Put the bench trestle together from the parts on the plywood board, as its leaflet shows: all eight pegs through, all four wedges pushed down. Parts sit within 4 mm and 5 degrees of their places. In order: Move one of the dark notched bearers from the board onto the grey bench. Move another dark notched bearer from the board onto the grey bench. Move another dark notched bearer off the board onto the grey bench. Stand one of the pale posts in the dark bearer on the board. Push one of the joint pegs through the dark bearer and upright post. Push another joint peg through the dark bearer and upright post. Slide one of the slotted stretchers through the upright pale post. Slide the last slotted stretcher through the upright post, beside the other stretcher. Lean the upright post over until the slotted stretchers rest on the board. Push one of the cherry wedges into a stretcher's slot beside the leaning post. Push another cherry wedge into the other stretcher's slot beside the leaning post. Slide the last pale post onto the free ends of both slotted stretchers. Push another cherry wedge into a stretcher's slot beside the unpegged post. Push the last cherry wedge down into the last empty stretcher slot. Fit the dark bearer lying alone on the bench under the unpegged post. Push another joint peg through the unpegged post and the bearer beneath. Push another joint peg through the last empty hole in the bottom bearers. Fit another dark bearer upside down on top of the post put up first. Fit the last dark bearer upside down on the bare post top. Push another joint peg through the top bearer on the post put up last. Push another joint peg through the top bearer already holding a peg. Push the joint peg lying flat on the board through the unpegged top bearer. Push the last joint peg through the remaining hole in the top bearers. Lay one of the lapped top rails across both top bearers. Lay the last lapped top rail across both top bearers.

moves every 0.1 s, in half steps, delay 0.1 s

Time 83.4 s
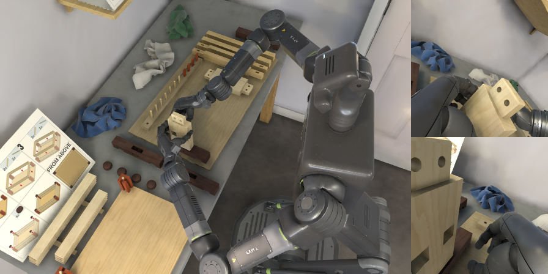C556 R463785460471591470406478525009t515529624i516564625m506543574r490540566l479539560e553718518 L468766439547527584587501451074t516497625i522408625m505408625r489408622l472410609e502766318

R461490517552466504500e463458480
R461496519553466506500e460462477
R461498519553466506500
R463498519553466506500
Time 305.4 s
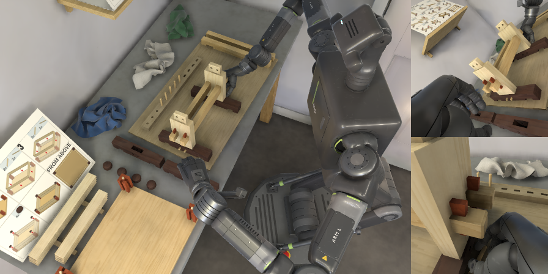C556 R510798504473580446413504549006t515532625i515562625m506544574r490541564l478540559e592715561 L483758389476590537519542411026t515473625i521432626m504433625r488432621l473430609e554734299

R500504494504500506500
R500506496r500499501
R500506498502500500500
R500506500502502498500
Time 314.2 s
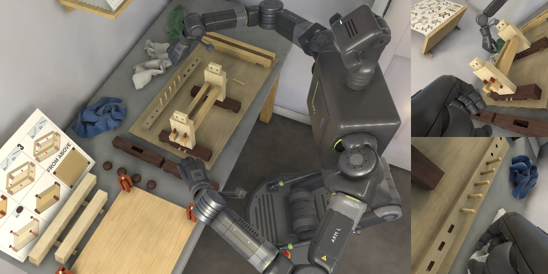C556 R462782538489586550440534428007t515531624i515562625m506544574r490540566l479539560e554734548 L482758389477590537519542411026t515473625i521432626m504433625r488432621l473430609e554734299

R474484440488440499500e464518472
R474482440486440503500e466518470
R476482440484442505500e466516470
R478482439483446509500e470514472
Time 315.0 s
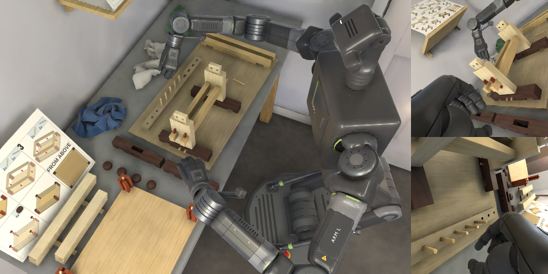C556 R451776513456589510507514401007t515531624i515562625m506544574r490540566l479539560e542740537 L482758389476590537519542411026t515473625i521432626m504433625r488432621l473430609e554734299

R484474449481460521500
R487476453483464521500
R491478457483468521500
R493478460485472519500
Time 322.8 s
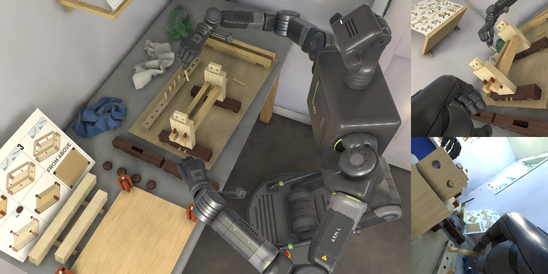C556 R474762512452579462465443426000t515537624i516556626m507545563r490543556l478542551e579744554 L482758389477590537519542411026t515473625i521432626m504433625r488432621l473430609e554734300

R554498534474536474500e582458524
R554500532474536474500e579478513
R554500534472536472500e580500501
R557502536470538470500e580508495
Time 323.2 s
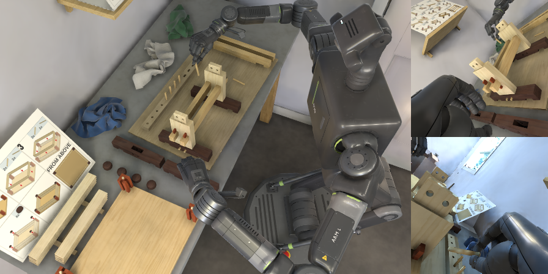C556 R485761519457580459438440449000t515537624i516556626m507545563r490543556l478542551e595739557 L483758389477590538519542411026t515473625i521432626m504433625r488432621l473430609e554734299

R559500538470540470500e584500492
R563500540470542468500
R563498542470542468500
R561500542470542468500
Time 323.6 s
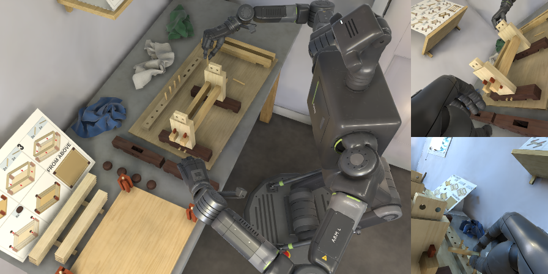C556 R497762527461580454416448481000t515537624i516556626m507545563r490543556l478542551e612739555 L483758389476590537519542411026t515473625i521432626m504433625r488432621l473430609e554734299

R561500540468542468500e573500477
R561502540468542470500e568516469
R559508540468542468500e562524466
R557522536468540468500e554528464
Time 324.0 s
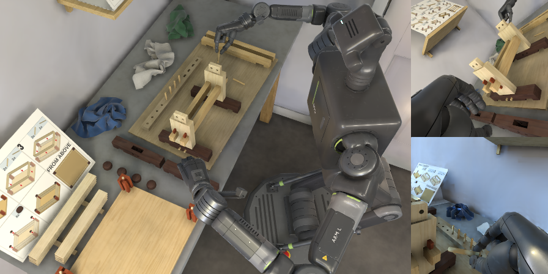C556 R509762535463577448407467516000t515537624i516556626m507545563r490543556l478542551e626740549 L483758389476590537519542411026t515473625i521432626m504433625r488432621l473430609e554735299

R550540533468540468500e544532463
R542558525470538470500e533542462
R531568518474534474500e521550460
R521570509481526479500e512548465
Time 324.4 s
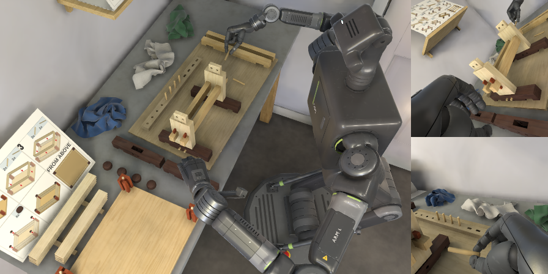C556 R518772540464573442411492545000t515537624i516556626m507545563r490543556l478542551e633748542 L483758389476590537519542411026t515473625i521432626m504433625r488432621l473430609e554734299

R508560499489518487500e506530478
R502544494495510492500
R498528494
R498514494
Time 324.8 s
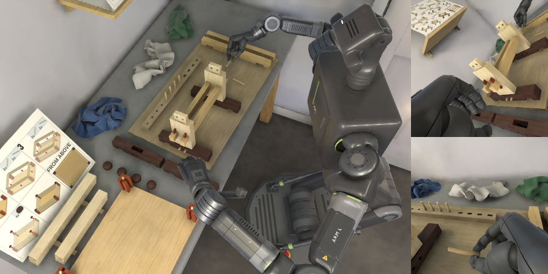C556 R519782540463572441415500553000t515537624i516556626m507545563r490543556l478542551e634753538 L483758389476590537519542411026t515473625i521432626m504433625r488432621l473430609e554734300

R498506496
hold
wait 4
R496498498
hold
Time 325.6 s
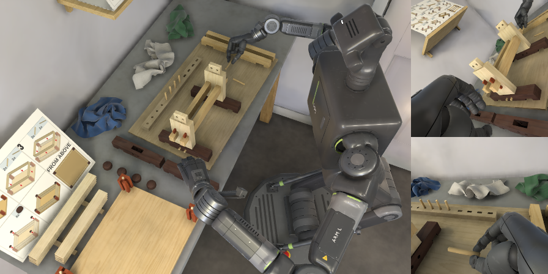C556 R519783539463572441415500552000t515537624i516556626m507545563r490543556l478542551e634753538 L483758389476590537519542411026t515473625i521432626m504433625r488432621l473430609e554734300

hold
hold
R495502492
R491508485
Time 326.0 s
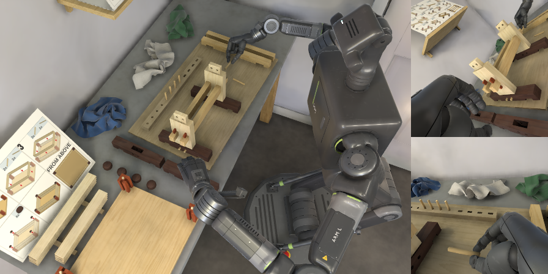C556 R519783539463572441415500552000t515537624i516556626m507545563r490543556l478542551e633753539 L483758389476590537519542411026t515473625i521432626m504433625r488432621l473430609e554734300

R484516475500498500500
R482522467
R479526461
R477526457
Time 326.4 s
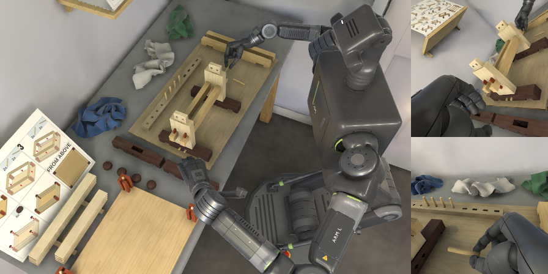C556 R515787533464572440414500552000t515537624i516556626m507545563r490543556l478542551e631755539 L483758389476590537519542411026t515473625i521432626m504433625r488432621l473430609e554734300

R477526457500498498500
R477526457
R479526459
R479526459502498500500
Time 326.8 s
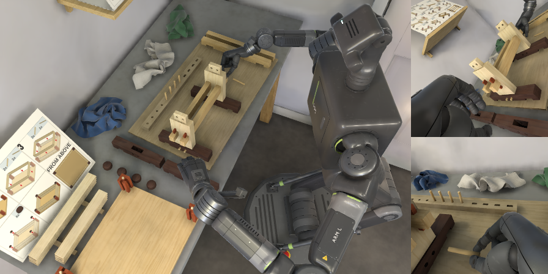C556 R511793525465572440414501551000t515537624i516556626m507545563r490543556l478542551e628758539 L483758389476590537519542411026t515473625i521432626m504433625r488432621l473430609e554734300

R479524461
R482524465
R486518475
R491510487
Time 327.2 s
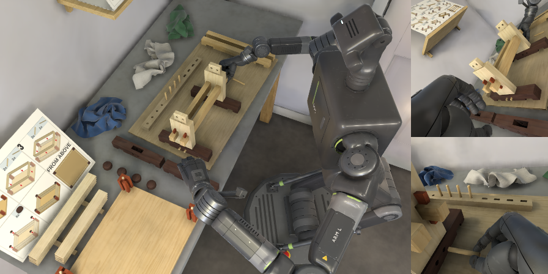C556 R508797519466572440413500550000t515537624i516556626m507545563r490543556l478542551e624763537 L483758389476590537519542411026t515473625i521432626m504433625r488432621l473430609e554734299

R496504494
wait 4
R500498498
hold
R500500496
hold
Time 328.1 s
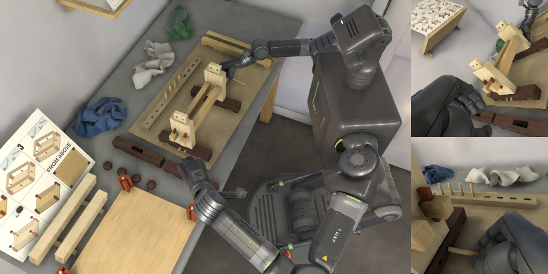C556 R507798518466573440413500550000t515537624i516556626m507545563r490543556l478542551e624763536 L483758389476590537519542411026t515473625i521432626m504433625r488432621l473430609e554734300

R498500496
R496498496
R496498494
hold
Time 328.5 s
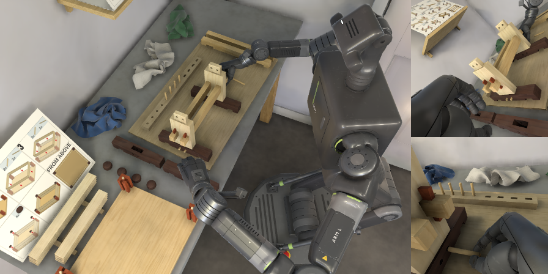C556 R507798517466573440413500550000t515537624i516556626m507545563r490543556l478542551e623764536 L483758389476590537519542411026t515473625i521432626m504433625r488432621l473430609e554734300

R498498494
R498498494
R495500492
R495500490
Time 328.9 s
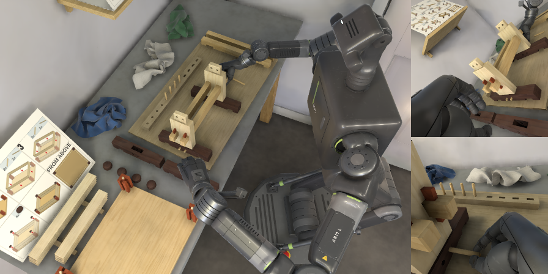C556 R507798516466572440413500550000t515537624i516556626m507545563r490543556l478542551e623765536 L483758389476590537519542411026t515473625i521432626m504433625r488432621l473430609e554734300

R493500490
R493498488
R493498488
R495498488
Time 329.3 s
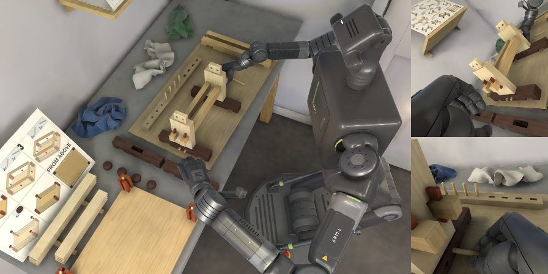C556 R505798514466572440413500550000t515537624i516556626m507545563r490543556l478542551e622766535 L483758389476590537519542411026t515473625i521432626m504433625r488432621l473430609e554734300

R495498488
R493498488
R493498488
R493500488
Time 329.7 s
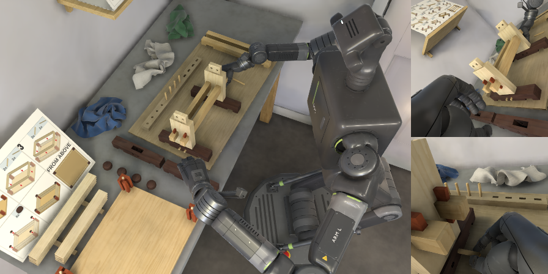C556 R504798512466573440413500550000t515537624i516556626m507545563r490543556l478542551e621768534 L483758389476590537519542411026t515473625i521432626m504433625r488432621l473430609e554734300

R493500488
R493500490
R493498490
R495498488
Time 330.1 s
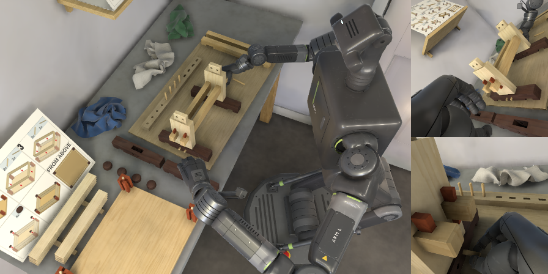C556 R503798510466573440413500550000t515537624i516556626m507545563r490543556l478542551e619769533 L483758389476590537519542411026t515473625i521432626m504433625r488432621l473430609e554734300

R495498488
R495500488
R493500490
hold
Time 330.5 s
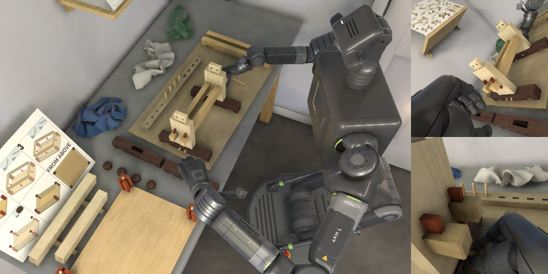C556 R502798508466573440413500550000t515538624i516556626m507545563r490543556l478542551e618771532 L483758389476590537519542411026t515473625i521432626m504433625r488432621l473430609e554734300

R498498496
R500498498
hold
Rt502505498i501493497m500499501
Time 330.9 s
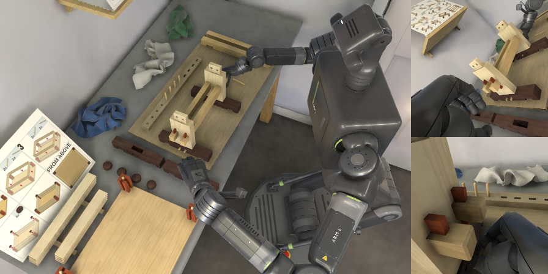C556 R502798507466573440413500550000t515538624i516556626m507545563r490543556l478542551e618771532 L483758389476590537519542411026t515473625i521432626m504433625r488432621l473430609e554734300

Rt502503499i501496498r500499501
Rt500501500i500499500m500500501r500500501
Rt500500501i500501500m500501499r500500499
Rt500499500i500501500r500501499
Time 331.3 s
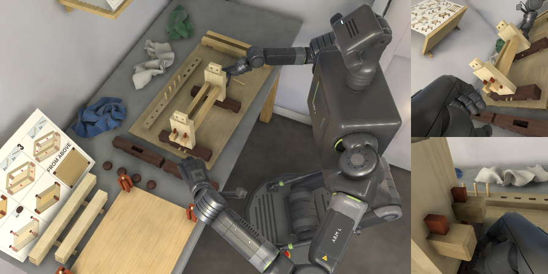C556 R502798507466573440413500550000t514537624i516557626m507545564r490543557l478542551e618771532 L483758389476590537519542411026t515473625i521432626m504433625r488432621l473430609e554734300

Rt501498500i500501500
Rt501497500i500502500
Rt501494500i499506500m500499502r500499501l500499501
Rt501491500i499508500m500499505r500500503
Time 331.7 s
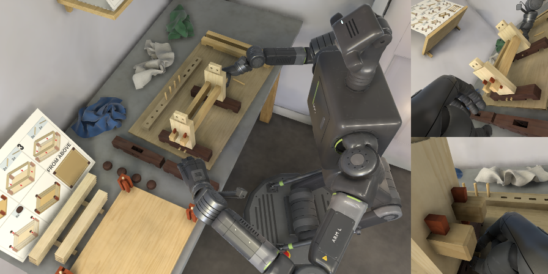C556 R502798507466573440413500550002t514535625i516559626m507546563r490543556l478542551e618771532 L483758389476590537519542411026t515473625i521432626m504433625r488432621l473430609e554734300

Rt501491500i499505500m500498507r500499504l500499503
Rm500500503r500497505l501498506
Rt502496500m500498504r500498506l501499504
Rm500499504l500500503
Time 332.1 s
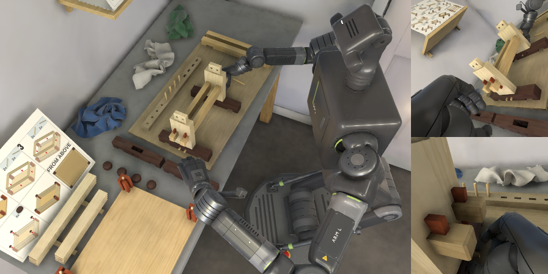C556 R502798507466573440413500550013t514527624i515565626m507544568r490541561l478540556e618771532 L483758389476590537519542411026t515473625i521432626m504433625r488432621l473430609e554734300

Rr500500502l500500502
Rt502499500r500500502
R500498502t503500500m499501502
R505496508l501500501
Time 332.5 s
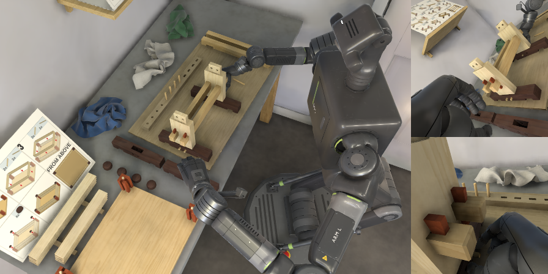C556 R502798507466573440413500550013t515526624i515565626m507543573r490540566l478540559e618771532 L483758389476590537519542411026t515473625i521432626m504433625r488432621l473430609e554734300

R505494516502498500500t502501501
R502486524504494504500t500503501
R494476532509488509500t499503500
R481462539515478517500
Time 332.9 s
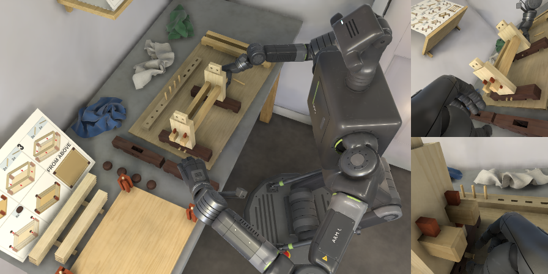C556 R502795512466573441412496546011t516528625i515565626m506543574r490540566l479540559e619766536 L483758389476590537519542411026t515473625i521432626m504433625r488432621l473430609e554734299

R467450540522470523500t499501500
R457438541528464526500
R449432542530460530500
R447436540532458532500
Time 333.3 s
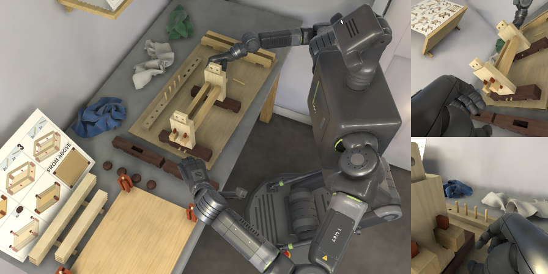C556 R495785520467577446406475522010t515529625i515565626m506543574r490540566l479540559e611752549 L483758389476590537519542411026t515473625i521432626m504433625r488432621l473430609e554734299

R448444534530458532500
R451456521530456532500
R455468509530456532500
R458482499532456532500
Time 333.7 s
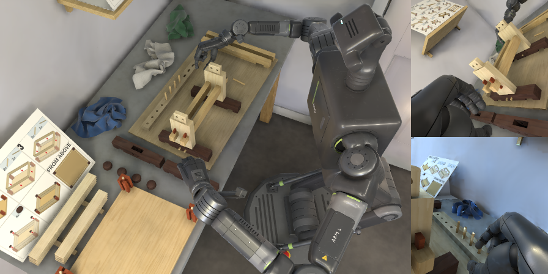C556 R485776525464580452412454488010t515529625i515565626m506543574r490540566l479540559e599755549 L483758389476590537519542411026t515473625i521432626m504433625r488432621l473430609e554734299

R459492493532458532500
R459498489532458532500
R459500489532458532500
R459498489532458532500
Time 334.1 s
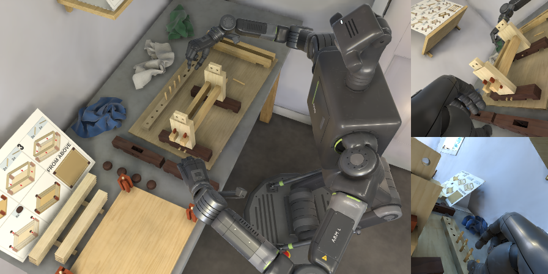C556 R476775524460582459432443454010t515529625i515565626m506543574r490540566l479540559e585761545 L482758389476590537519542411026t515473625i521432626m504433625r488432621l473430609e554734299

R459498489530458532500
R461498489530458532500
R461500489532456532500
R461498491532456532500
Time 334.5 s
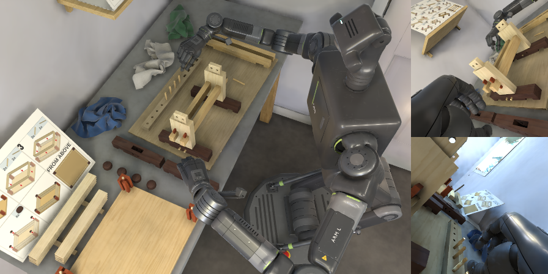C556 R468776522453580463463444426010t515529625i515565626m506543574r490540566l479540559e570761541 L482758389476590537519542411026t515473625i521432626m504433625r488432621l473430609e554734299

R461498489532458532500
R463502482532458532500
R464506472532458532500
R467510462532458532500
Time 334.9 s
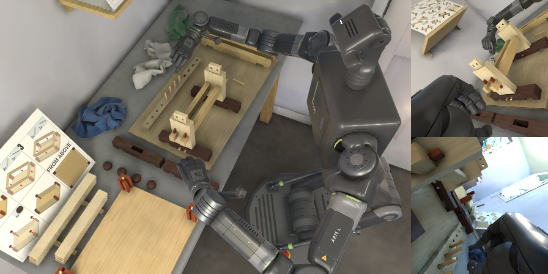C556 R460776519446577465498458410010t515529625i515565626m506543574r490540566l479540559e555757536 L482758389476590537519542411026t515473625i521432626m504433625r488432621l473430609e554734299

R469514452532458532500
R472520444532458532500
R472520440530458530500
R476518443528462528500
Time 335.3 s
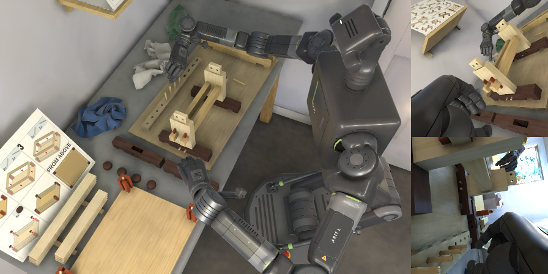C556 R454780509440572465532481407010t515529625i515565626m506543574r490540566l479540559e545755530 L482758389477590537519542411026t515473625i521432626m504433625r488432621l473430609e554734299

R479514451526466524500
R486512465519474519500
R490506477513482513500
R495502488
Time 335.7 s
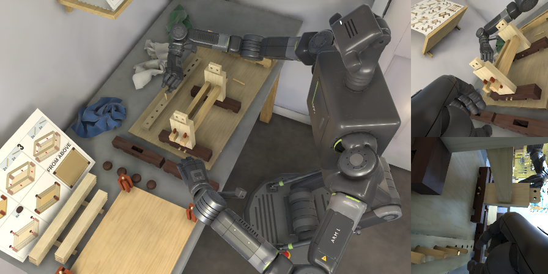C556 R450783501438569463550499414010t515529625i515565626m506543574r490540566l479540559e539753526 L482758389477590537519542411026t515473625i521432626m504433625r488432621l473430609e554734299

hold
hold
R502498500
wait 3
R504498500
hold
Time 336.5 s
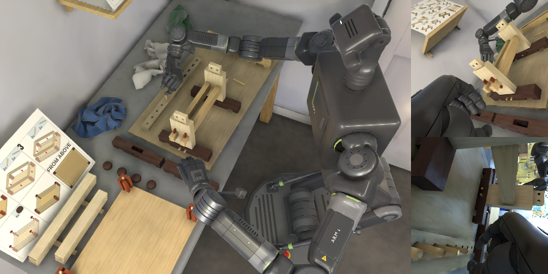C556 R450783500437568463551500414010t515529625i515565626m506543574r490540566l479540559e539753525 L482758389477590537519542411026t515473625i521432626m504433625r488432621l473430609e554734299

hold
hold
R502502500
R502508500
R504518500
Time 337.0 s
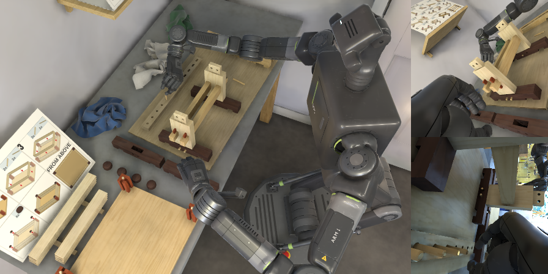C556 R450783500437568463551500414010t515529625i515565626m506543574r490540566l479540559e539754525 L482758389477590537519542411026t515473625i521432626m504433625r488432621l473430609e554734299

R504524500
R502524500
R502516500
R502508500
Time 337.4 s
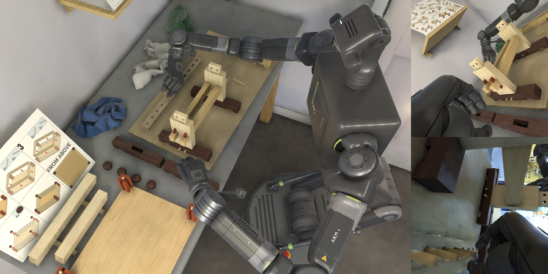C556 R450788500437568463551500414010t515529625i515565626m506543574r490540566l479540559e539755524 L482758389477590537519542411026t515473625i521432626m504433625r488432621l473430609e554734299

hold
R502498500
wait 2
Rt500506500i501493500
hold
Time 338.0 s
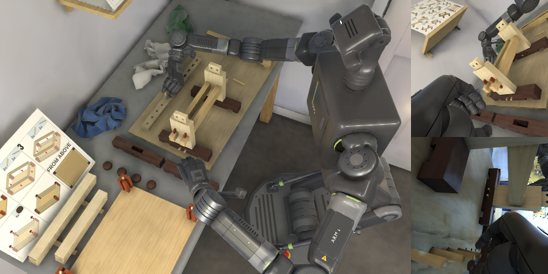C556 R450789500437568463551500414008t515530625i515564626m506543574r490540566l479540559e539755524 L482758389477590537519542411026t515473625i521432626m504433625r488432621l473430609e554734299

Rt500506500i501493500
Rt500506500i501493500
Rt500505500i501493500
Rt499502499i500495499
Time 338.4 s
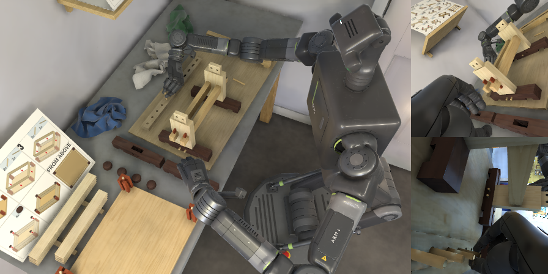C556 R450789500437568463551500414000t515536625i516556627m506544574r490540566l479540559e539755524 L482758389477590537519542411026t515473625i521432626m504433625r488432621l473430609e554734299

Rt500506498i501493497m500500499r500500499
Rt501511496i501491496m501500497r500500497l500500497
Rt501514495i501494497
Rt501512496i501495497m500500497r500500497
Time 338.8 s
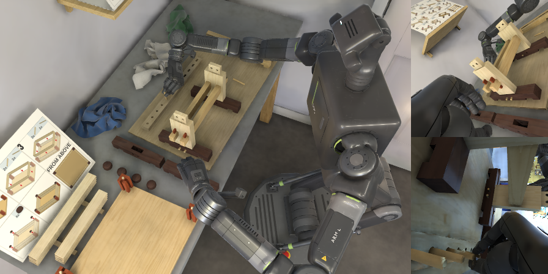C556 R450789500437568463551500414000t515535625i516552626m507544571r490540563l479540557e539755524 L482758389477590537519542411026t515473625i521432626m504433625r488432621l473430609e554734299

Rm500500497r500500497l501501498
hold
Ri501491497m500500497r500500497l500501498
R502496500
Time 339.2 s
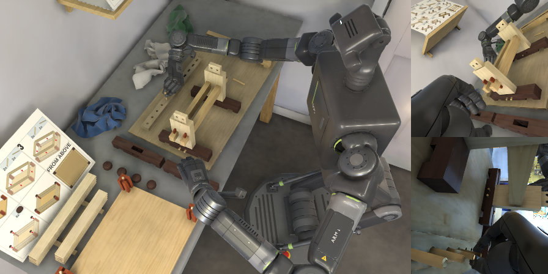C556 R450789500437568463551500414000t515537624i516556626m507544568r490540560l479541555e539755524 L482758389477590537519542411026t515473625i521432626m504433625r488432621l473430609e554734299

R502492500i502490497m500500497r500501497l500500498
R502486500
R502474500m500500497r500501498l500501498
R500464502
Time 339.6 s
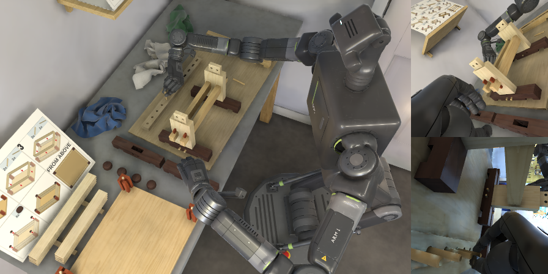C556 R450787500437568463551500414000t515537624i517555626m506544565r490541558l478541552e539754525 L482758389477590537519542411026t515473625i521432626m504433625r488432621l473430609e554734299

R500454506498502500500
R501448514496504498500m500501499r499501499l500500499
R500440532490510495500
R500434552483518489500
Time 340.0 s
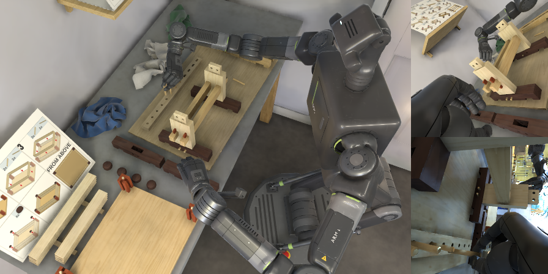C556 R450777503437568463548496413000t515537624i517555626m506545563r490542556l478542551e539751527 L482758389477590537519542411026t515473625i521432626m504433625r488432621l473430609e554734299

R503432572477526482500
R509434580472532478500e510466533
R525448572468538476500t503509497r500501499
R540468557466540474500
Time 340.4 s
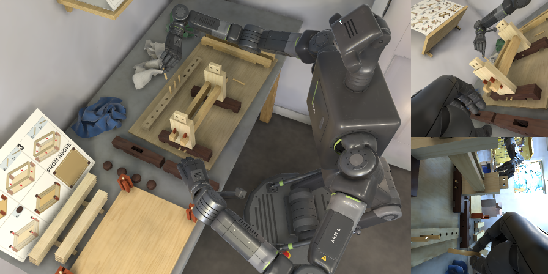C556 R451765518439570463527475407000t515537624i517555626m506545563r490542556l478542551e541746533 L482758389477590537519542411026t515473625i521432626m504433625r488432621l473430609e554734299

R555484542464542472500
R562492532462544473500
R566498526462542473500
R566498526462542475500
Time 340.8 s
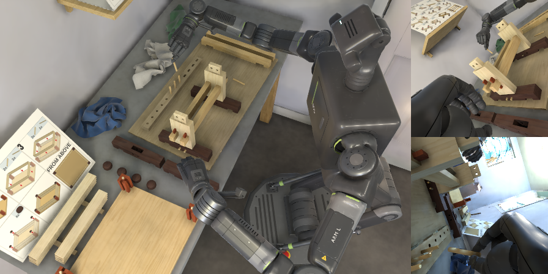C556 R463764525442572462494450414000t516537624i517555626m506545563r490543556l478542551e559755540 L482758389477590537519542411026t515473625i521432626m504433625r488432621l473430609e554734299

R566498526464542472500
R566498526464542472500
R566498528462542473500
R566500526462542473500
